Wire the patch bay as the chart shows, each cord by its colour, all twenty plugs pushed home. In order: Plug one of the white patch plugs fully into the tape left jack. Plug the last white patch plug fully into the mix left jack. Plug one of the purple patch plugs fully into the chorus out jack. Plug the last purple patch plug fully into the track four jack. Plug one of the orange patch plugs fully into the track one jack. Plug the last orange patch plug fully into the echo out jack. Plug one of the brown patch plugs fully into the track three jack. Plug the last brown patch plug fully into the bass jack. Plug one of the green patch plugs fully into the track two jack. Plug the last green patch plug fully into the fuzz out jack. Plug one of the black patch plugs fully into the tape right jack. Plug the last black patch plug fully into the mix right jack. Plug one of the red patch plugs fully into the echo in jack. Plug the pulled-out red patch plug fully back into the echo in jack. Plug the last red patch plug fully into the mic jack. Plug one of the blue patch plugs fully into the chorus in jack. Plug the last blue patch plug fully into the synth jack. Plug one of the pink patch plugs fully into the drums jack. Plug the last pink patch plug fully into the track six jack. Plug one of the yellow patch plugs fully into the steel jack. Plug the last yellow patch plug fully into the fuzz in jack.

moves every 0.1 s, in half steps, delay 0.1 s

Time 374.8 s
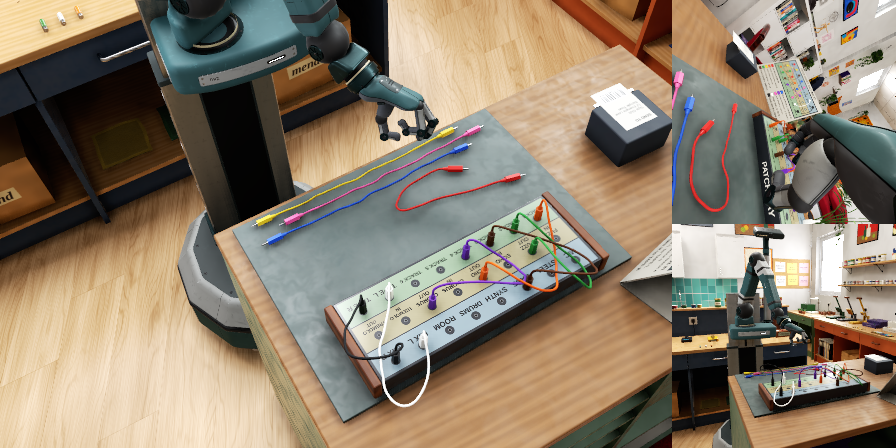C553 R517738474515594469590474465017t517525606i517569607m506544575e446618522

R537502524558544470500
R537510524557546472500
R536520525557546472500
R534544524555544475500
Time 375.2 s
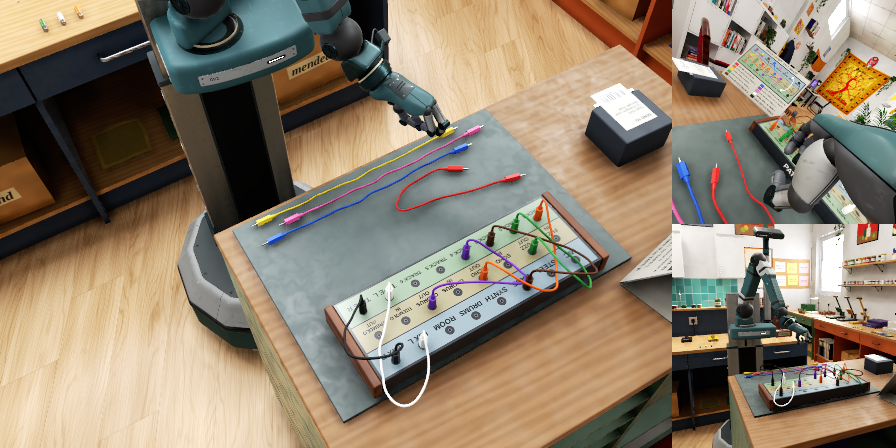C553 R525739480530595502567481428017t517525606i517569607m506544575e451620521

R528576522549542476500
R521598515537532482500
R510602507521520491500
R500588503511510495500
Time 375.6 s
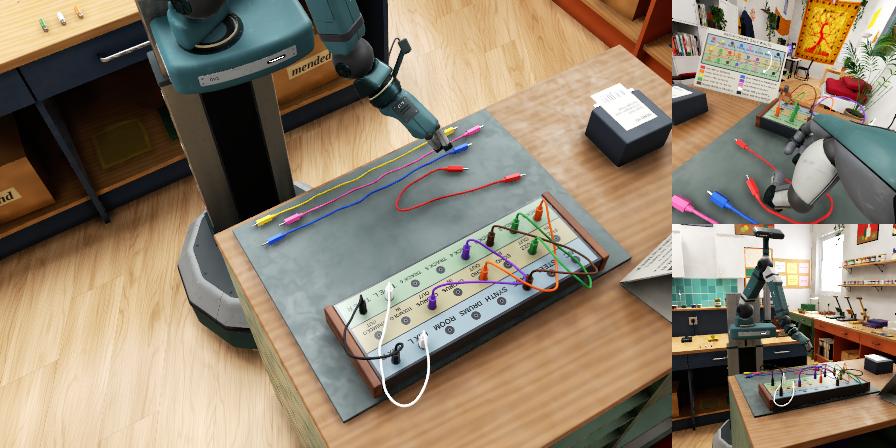C553 R532758485547585522543499410017t517525606i517569607m506544575e466632513

R497568500
R497544500501502498500
R498518499
hold
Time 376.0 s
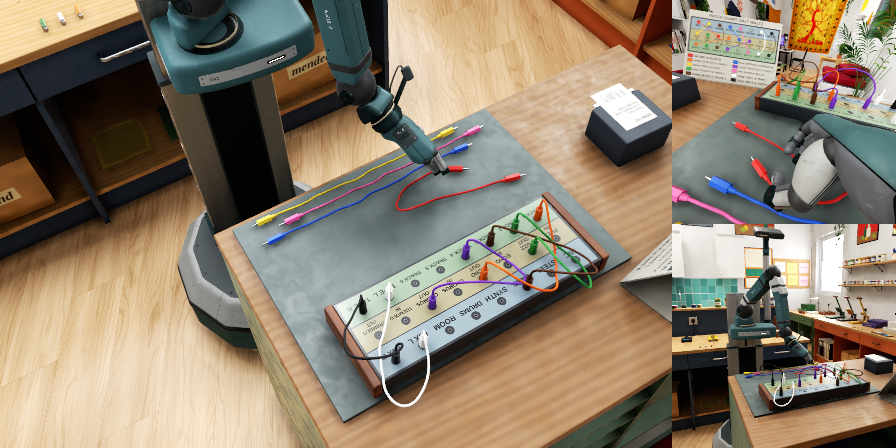C553 R531768485549584522541501409017t517525606i517569607m506544575e473639509

hold
hold
R527520507500494500500
R551538511499490502500
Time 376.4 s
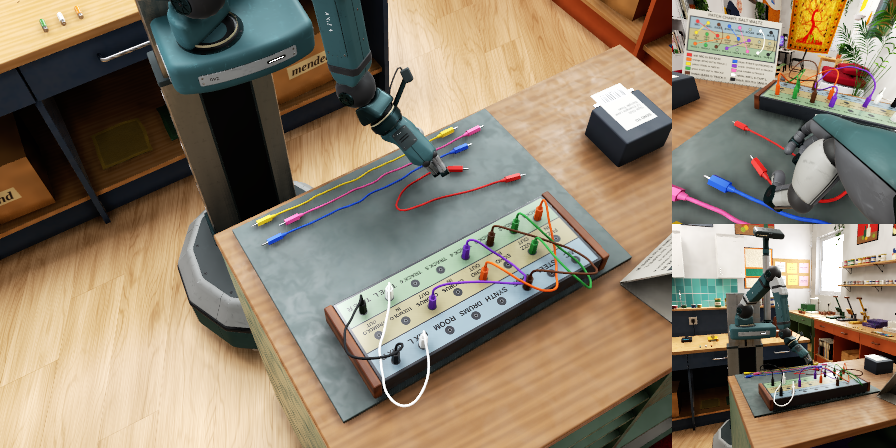C553 R532768485549584522541500409017t517525606i517569607m506544575e474641509

R545546512499492502500
R524538507500496500500
R508528506
R505522503498498499500
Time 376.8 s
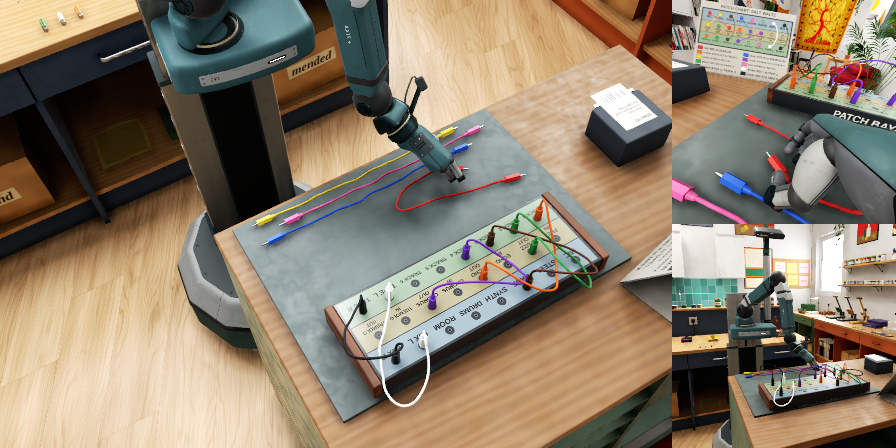C553 R540777488547585524546500411017t517525606i517569607m506544575e481649509

R502516501
hold
R498502499
hold
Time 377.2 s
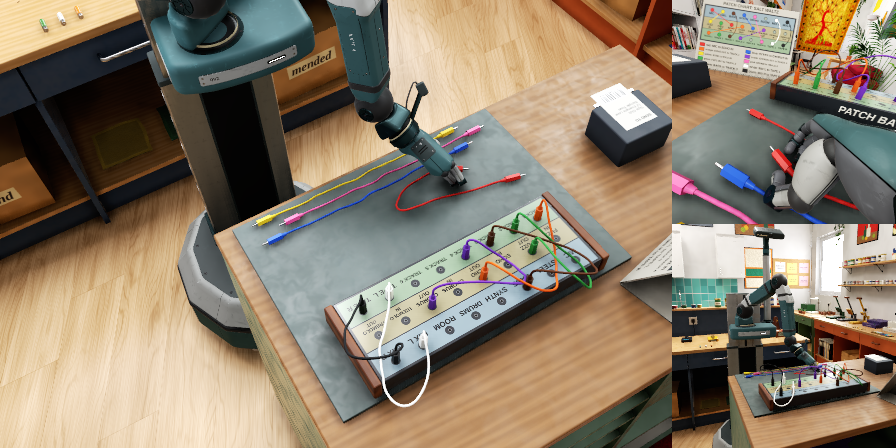C553 R540779488547585524546500411017t517525606i517569607m506544575e482650508

hold
hold
hold
Rt499500501
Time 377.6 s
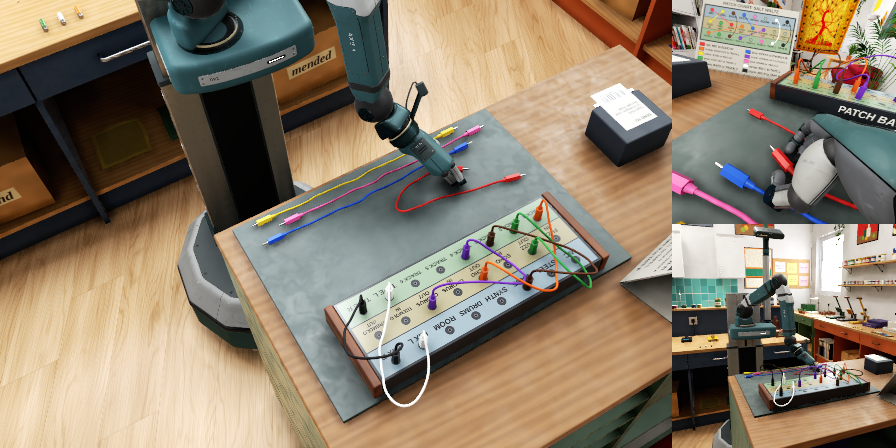C553 R540779488547585524546500411017t517525606i517569607m506544575e482650508

hold
Rt500505500i500495500
hold
hold
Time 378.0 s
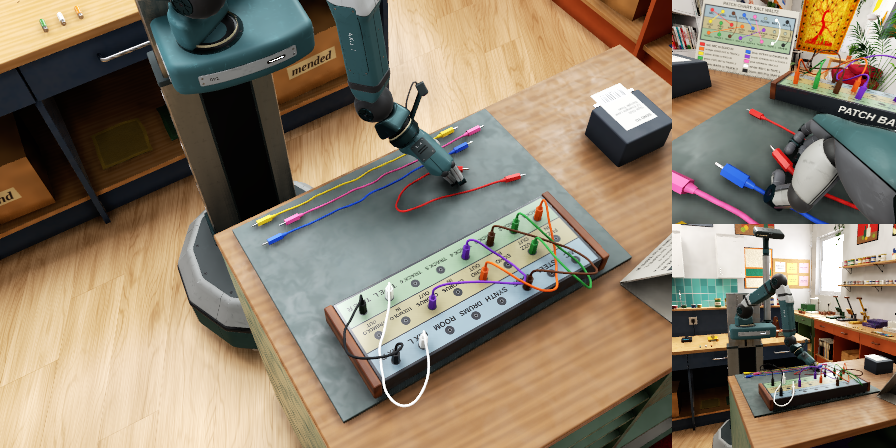C553 R540779488547585524546500411013t518527607i517566608m506544575e482650508

Ri501495500
Ri501495500
Rt499498500
R501502498i500495500
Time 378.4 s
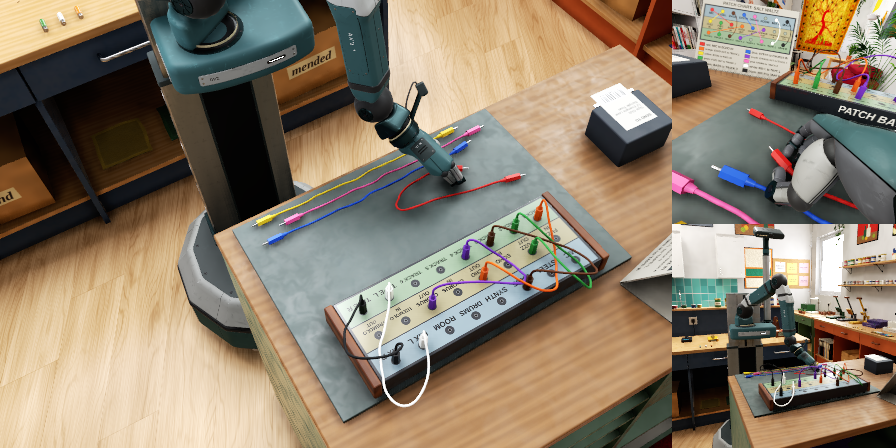C553 R540779488547585524546500411009t518529606i518560608m506544575e482651508

Ri500495500
Ri500495500
Ri501495500
Rt500503500i501498499m500500499
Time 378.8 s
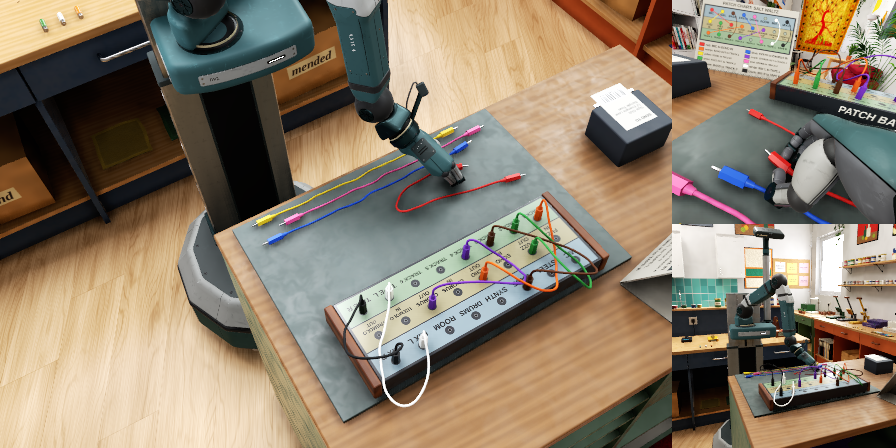C553 R540779488547585524546500411007t518527606i519555608m507544575e482651508

Rt500507498i501495497m500500497
Rt501512496i502491494
Rt501511495i502490494m500500497
Rt500507497i500492496m500500497
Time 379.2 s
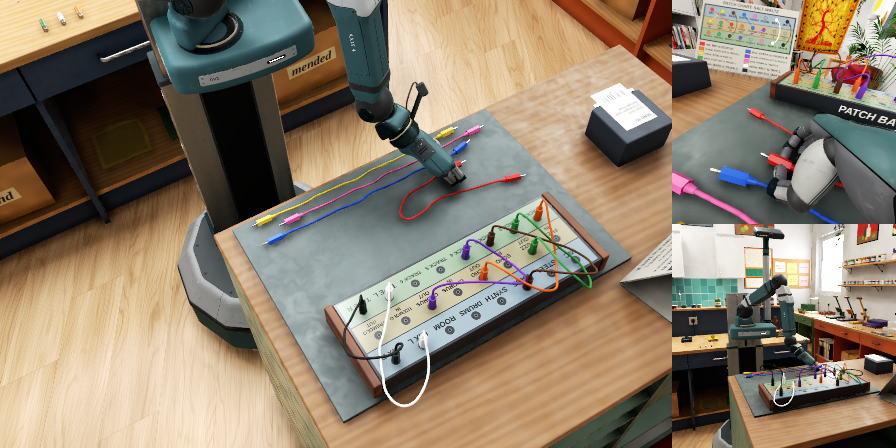C553 R540779488547585524546500411001t518533606i521554607m507544571e482651508

Rm500500497
Rt500505498i502492497m500500497
R500502500t500506497i502491496m500500497
R500500500t500508496i502489495m500500497
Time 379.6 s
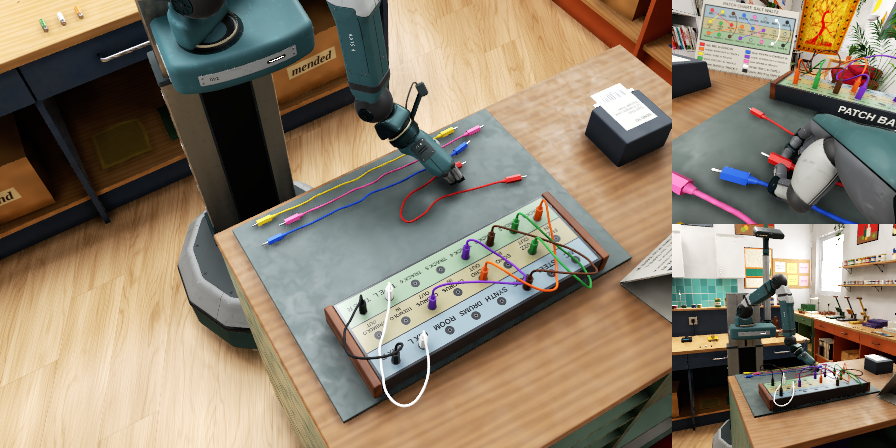C553 R540779488547585524546500411001t518534606i520555609m507544568e482651508

R500494500t500509495i501488493m500500497
R500484500t501508496m500500497
R500472500t500505497i500491495m500500497
R500474500t500504498i500492496m500501498
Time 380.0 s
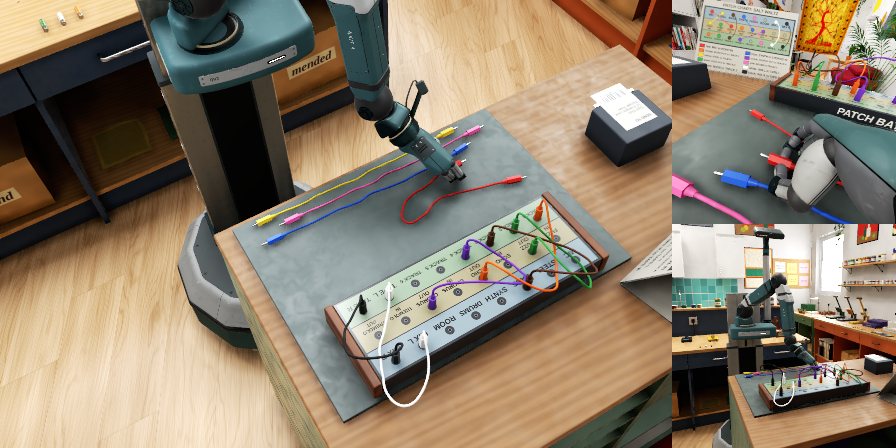C553 R540775488547585524546500411001t518534606i518555609m507544563e480648509

R499486502
hold
hold
hold
